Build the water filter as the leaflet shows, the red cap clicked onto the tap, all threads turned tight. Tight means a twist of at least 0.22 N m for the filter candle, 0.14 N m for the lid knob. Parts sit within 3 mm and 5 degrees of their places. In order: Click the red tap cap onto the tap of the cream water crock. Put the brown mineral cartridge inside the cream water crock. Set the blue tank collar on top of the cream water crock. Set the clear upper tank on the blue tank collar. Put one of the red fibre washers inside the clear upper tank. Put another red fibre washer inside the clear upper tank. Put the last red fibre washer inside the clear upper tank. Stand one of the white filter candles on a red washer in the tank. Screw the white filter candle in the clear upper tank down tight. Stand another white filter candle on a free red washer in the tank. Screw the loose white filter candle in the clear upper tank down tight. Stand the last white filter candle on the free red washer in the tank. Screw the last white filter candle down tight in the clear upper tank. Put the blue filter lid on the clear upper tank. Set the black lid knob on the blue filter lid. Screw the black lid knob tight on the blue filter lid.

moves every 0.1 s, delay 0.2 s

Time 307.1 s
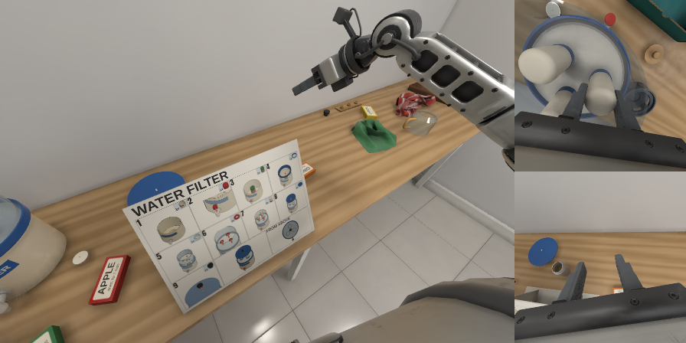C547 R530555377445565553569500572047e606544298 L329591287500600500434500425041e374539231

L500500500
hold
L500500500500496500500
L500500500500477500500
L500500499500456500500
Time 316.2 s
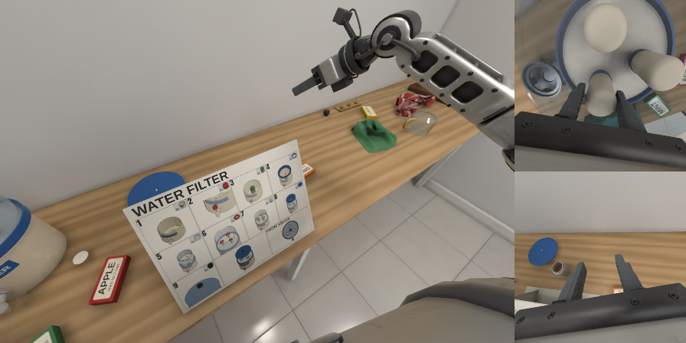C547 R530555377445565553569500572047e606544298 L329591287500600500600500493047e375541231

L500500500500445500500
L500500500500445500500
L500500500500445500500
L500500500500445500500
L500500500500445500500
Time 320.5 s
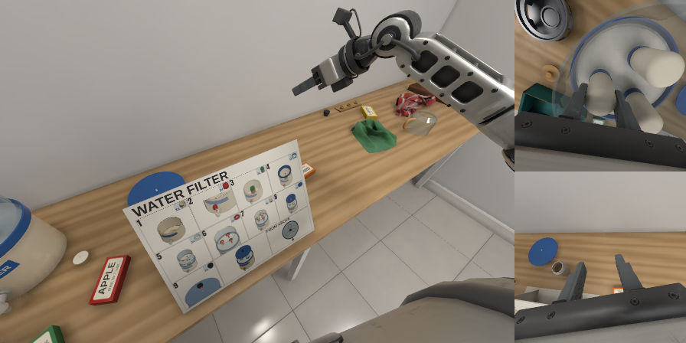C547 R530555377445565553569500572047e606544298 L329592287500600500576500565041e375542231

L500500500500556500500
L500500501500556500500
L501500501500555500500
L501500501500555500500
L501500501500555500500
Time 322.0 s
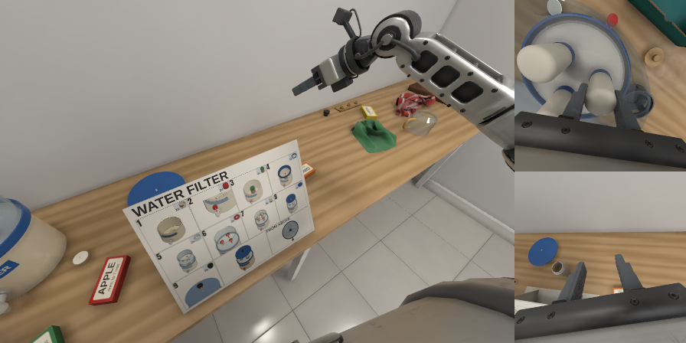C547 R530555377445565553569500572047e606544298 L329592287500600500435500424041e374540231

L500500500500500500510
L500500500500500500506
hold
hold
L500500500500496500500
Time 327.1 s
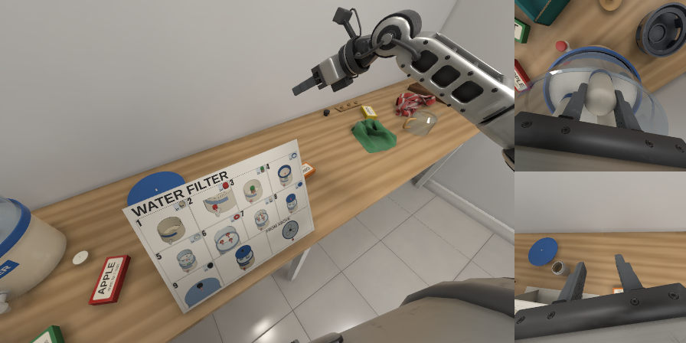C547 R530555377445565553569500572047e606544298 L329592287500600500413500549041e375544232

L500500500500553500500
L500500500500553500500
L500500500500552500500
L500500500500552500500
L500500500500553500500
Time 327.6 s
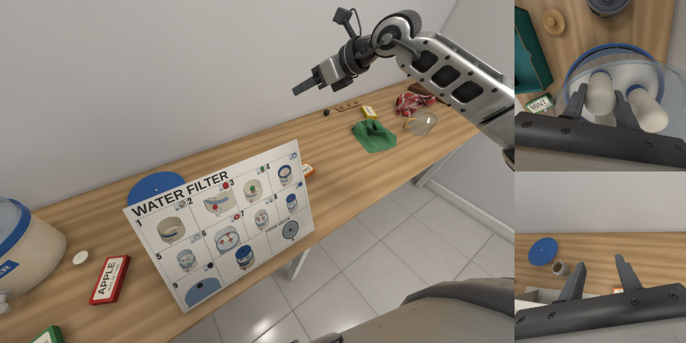C547 R530555377445565553569500572047e606544298 L329592287500600500494500600041e375543232

L500500500500553500500
L500500501500552499500
L500500501500552499500
L501500500500553500500
L501500500500553500500
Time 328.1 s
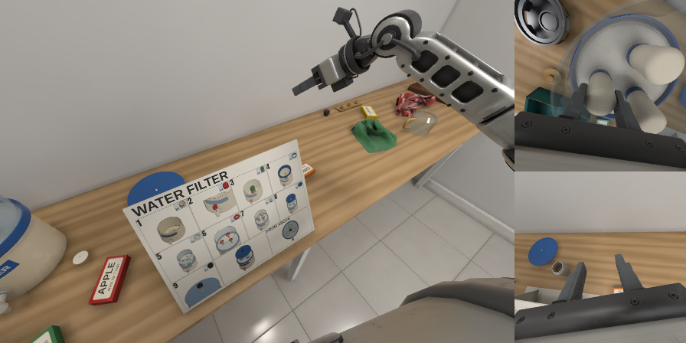C547 R530555377445565553569500572047e606544298 L329592287500600500580500560041e375542232

L501500500500552499500
L501500501500552499500
L501500501500553500500
L501500500500553500500
L501500500500553500500
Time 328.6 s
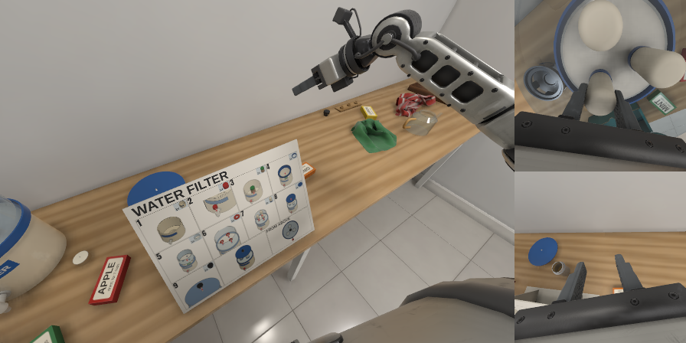C547 R530555377445565553569500572047e606544298 L329592287500600500594500467041e375541231

L501501500500549500500
L500505501500530500500
L500509501500514500500
L500510500500524500500
L500510500500538500500
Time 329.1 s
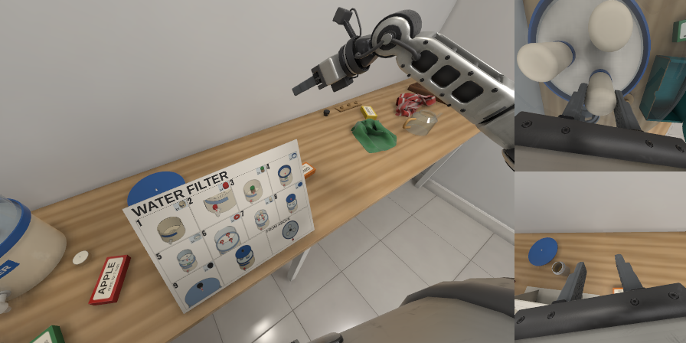C547 R530555377445565553569500572047e606544298 L329592287500600500537500407041e374541231

L500510500500528500500
hold
L500510500499503500500
hold
hold
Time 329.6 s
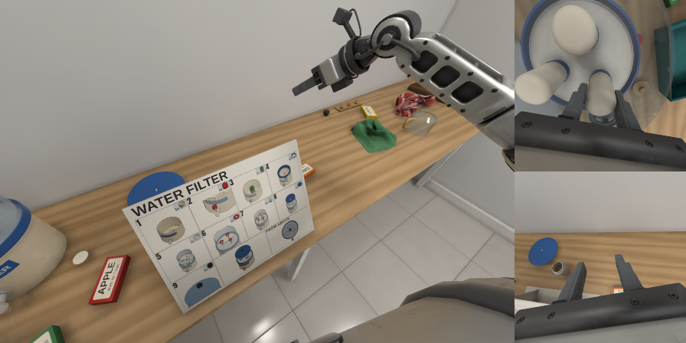C547 R530555377445565553569500572047e606544298 L329592287500600501499501400041e374540231

L500509500500504499500
L500509500500505499500
L500509500499504500500
hold
hold
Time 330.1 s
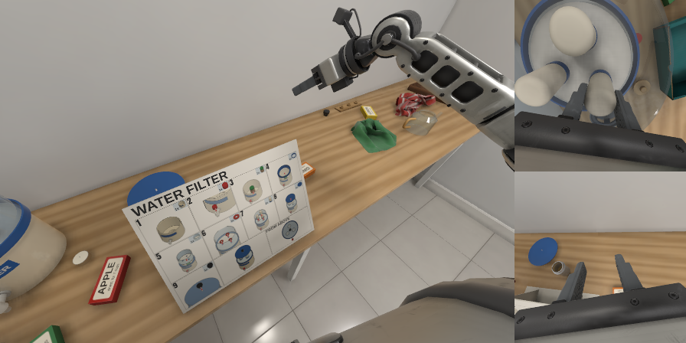C547 R530555377445565553569500572047e606544298 L329592287500600501495501400041e374540232

L500505500
L500501500
L500500499500499500500
L500500498500497500500
hold
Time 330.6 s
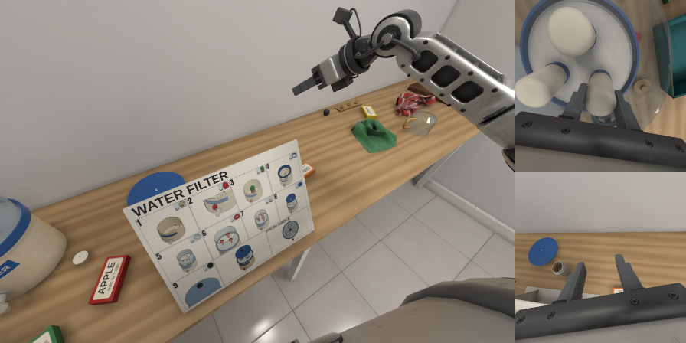C547 R530555377445565553569500572047e606544298 L329592287500600500494500400041e374540231

hold
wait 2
L499500499
L498500499
L498500499500499500500
hold
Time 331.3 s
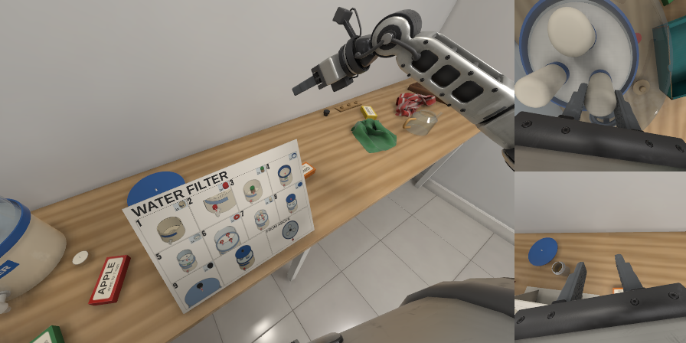C547 R530555377445565553569500572047e606544298 L329592287500600500496500400041e374540230

hold
L500500499500499500510
L500500499500499500506
hold
L500500501
hold
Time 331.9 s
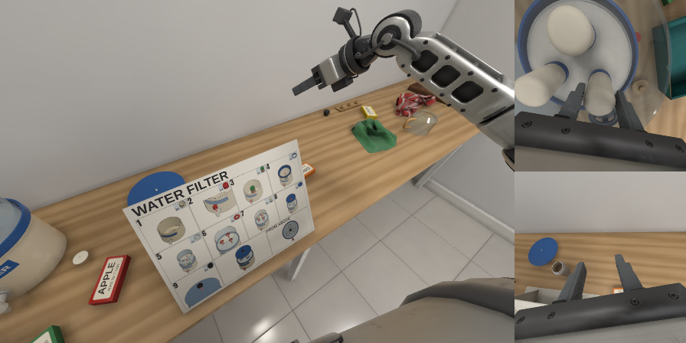C547 R530555377445565553569500572047e606544298 L329592286500600500497500400047e374540230

hold
hold
L500486500
L501471501501500500500
L507461506503498499500
L514460513505496497500
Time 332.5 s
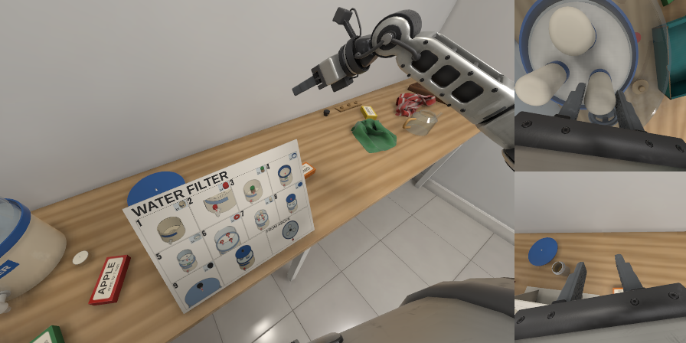C547 R530555377445565553569500572047e606544298 L329590287500600500497500400047e374539231

L524472522509493495500
L532487530513491494500
L537494534513489493500
L540494536511487491496
L542495537508487490500
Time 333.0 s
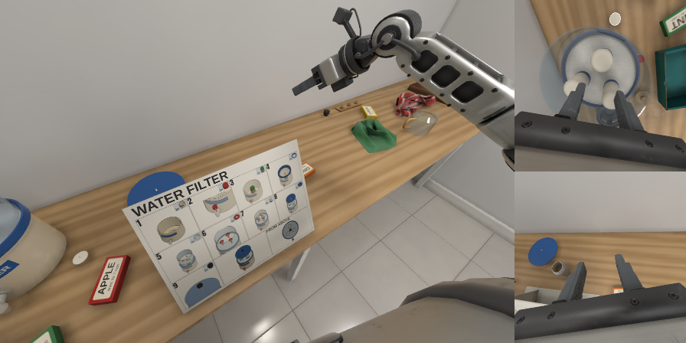C547 R530555377445565553569500572047e606544298 L339574296505599514507514401047e373536229

L543497537505487489496
L544498537503487488500
L544500537500487487497
L543502536499487486500
L543504536500487486497
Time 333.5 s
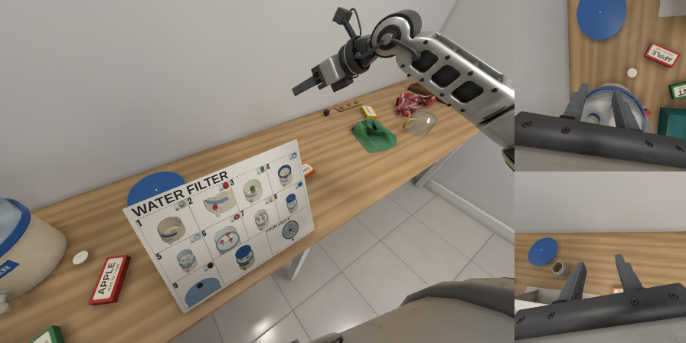C547 R530555377445565553569500572047e606544298 L362571316518594530535522409039e375540234

L541509534501486487500
L539515533501486488500
L535523531503486488500
L531530529504485489497
L527537525506485491500
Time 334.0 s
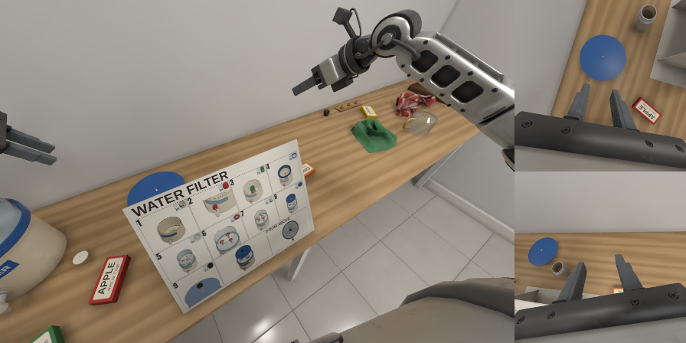C547 R530555377445565553569500572047e606544298 L385575335532587536561510421033e380545246

L523543522507485492500
L518547519507485493500
L516548518507486494500
L514549516508486495500
L514549515508485495500
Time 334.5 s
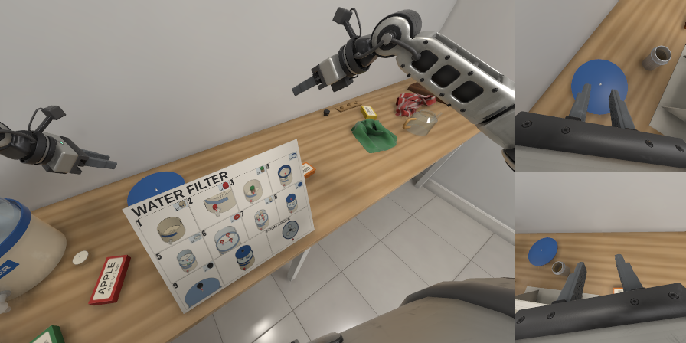C547 R530555377445565553569500572047e606544298 L399596348534577554581505442030e385558247

L514549515508485495500e521531500
L513548516507486495500
L511541513506489496500
L508531509505491497500
L504517505
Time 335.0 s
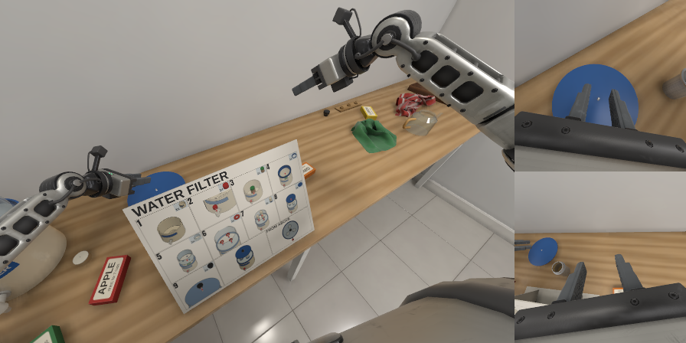C547 R530555377445565553569500572047e606544298 L407623357525565572594501467030e395574247

L501506502
hold
L500500500500500500500
L501501500
L500507500
L500512500
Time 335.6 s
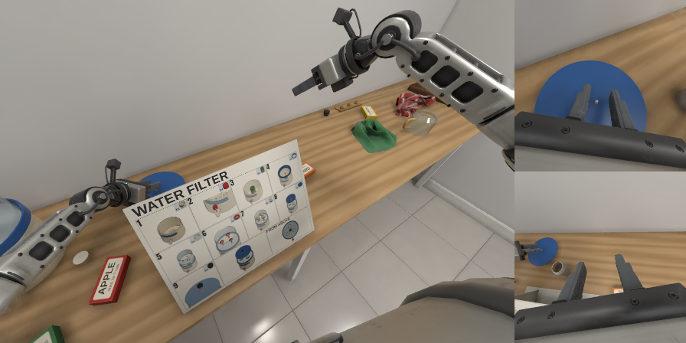C547 R530555377445565553569500572047e606544298 L410632360520561577597500474030e400579248

L500513500
L500511500
L500506500
hold
L499500500
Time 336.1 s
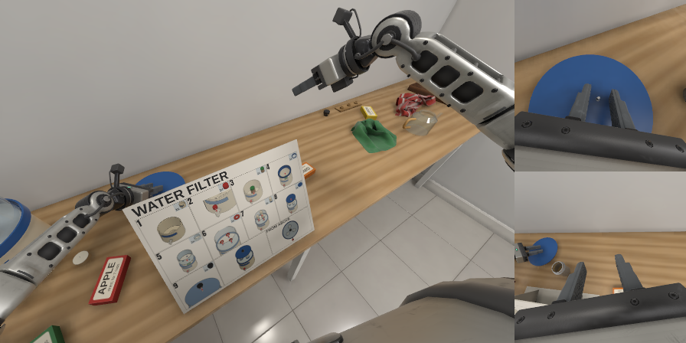C547 R530555377445565553569500572047e606544298 L410637360520561577597500474030e403580249

hold
hold
L500500500500500500470
hold
hold
hold
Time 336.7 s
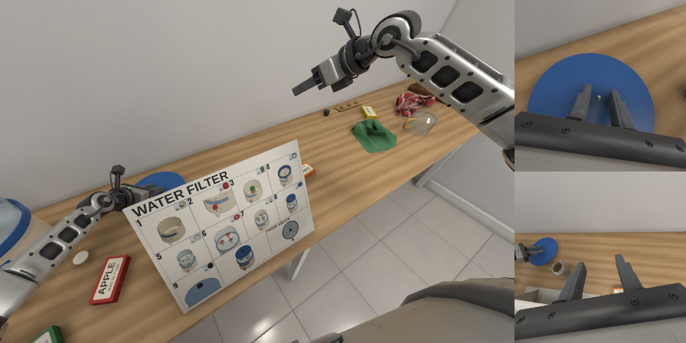C547 R530555377445565553569500572047e606544298 L410638360520561577597500474013e403581250

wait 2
L500486500500499500500
L500471500500498500500
L499456501500497500500
L499448500500496500500
L499444501501495500500
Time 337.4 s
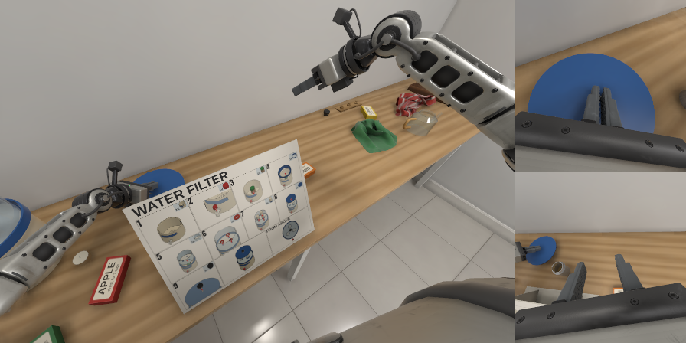C547 R530555377445565553569500572047e606544298 L410632360519561577597500476005e400579248

L500445501501495499500
L499445500500495499500
L498446499500495500500
L495446497500495500500
L492448494500495500500
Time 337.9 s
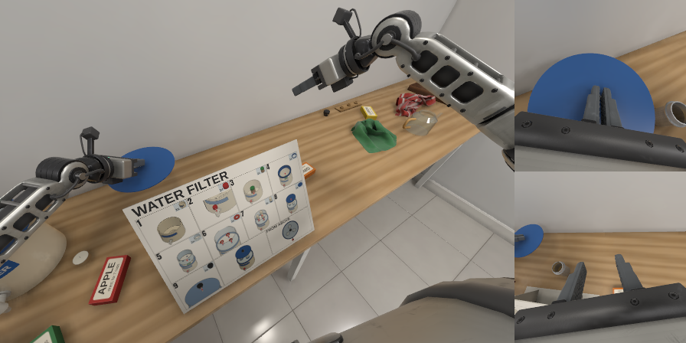C547 R530555377445565553569500572047e606544298 L409603360512561578599500485005e392572245

L485450489500494500500
L478455483500494500500
L471462477501494500500
L466470472500494500500
L462480469500494500500
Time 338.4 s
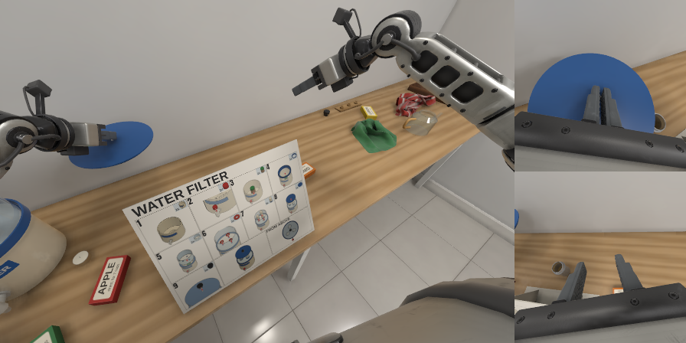C547 R530555377445565553569500572047e606544298 L404577356504561579600500494005e385562244

L459487467500494500500
L458494466500495500500
L458498465500495500500
L458500465500495500500
L458499465500495500500
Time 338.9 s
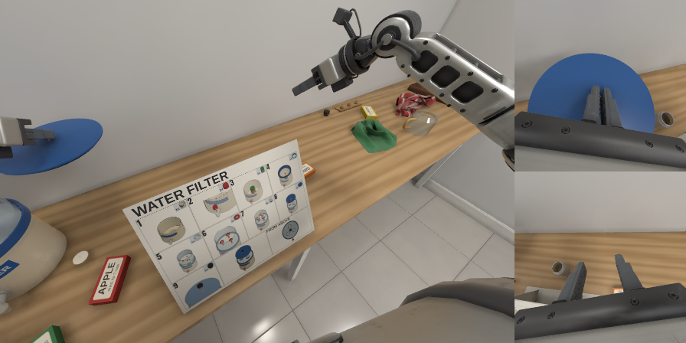C547 R530555377445565553569500572047e606544298 L381565338495561579600500507005e377554226

L458500465500495500500
L458500465500495500500
L458500465500495500500
L458500465500495500500
L458500465500495500500
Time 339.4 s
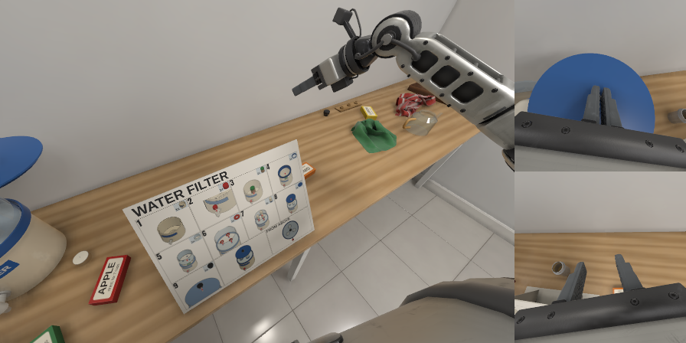C547 R530555377445565553569500572047e606544298 L358565318488561579599500516005e374537204

L459500466500495500500
L468506474500495500500
L480511484500496500500
L492510493
L498503498
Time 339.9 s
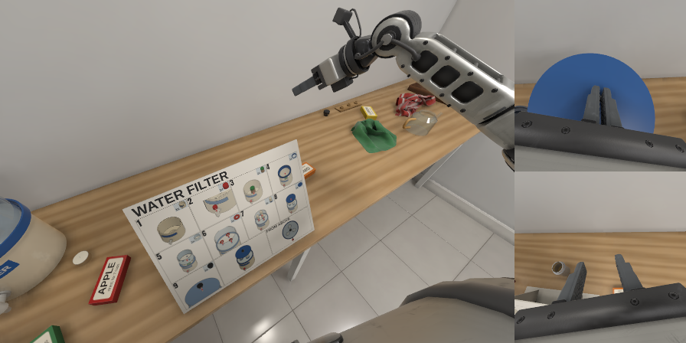C547 R530555377445565553569500572047e606544298 L336566301480560577597500525005e376518194

hold
L501500500
L501501500
L501508500
L502514501
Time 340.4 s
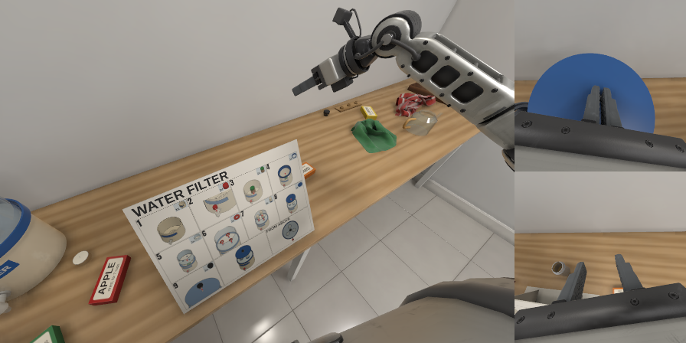C547 R530555377445565553569500572047e606544298 L334568299479560577596500526005e376518194

L501514501
L500509500
L500505499
hold
hold
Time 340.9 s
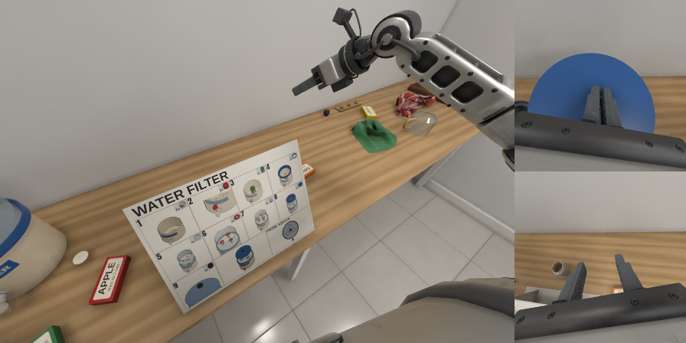C547 R530555377445565553569500572047e606544298 L334573299479560577596500527005e376520194

L500501500499500500515
hold
L500501500500500500500
hold
hold
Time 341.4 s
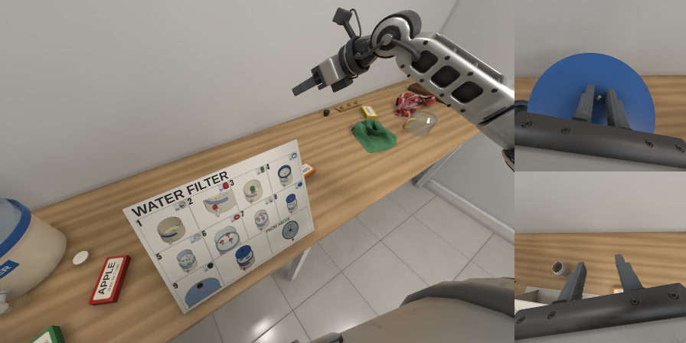C547 R530555377445565553569500572047e606544298 L334574299479561576596500526020e376520195

L500500500
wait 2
L506484504500501500500
L513469508499503500500
L520466512498504500500
L525470515498505499500
